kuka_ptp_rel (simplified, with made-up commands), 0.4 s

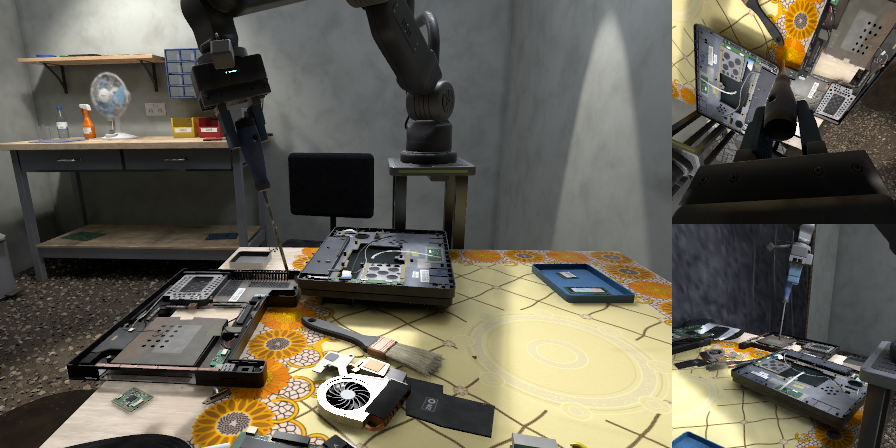R joints -55 46 62 13 79 -66, 312 440 998, -25 4 -97, 86 47 -20, 30. Camera 124 1058 1032, 9 -96 -25, -100 -9 -2

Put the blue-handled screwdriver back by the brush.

PTP_REL {A1 -2.02, A2 -1.37, A3 6.38, A4 12.47, A5 -1.24, A6 36.43}
GRIP(20.7)
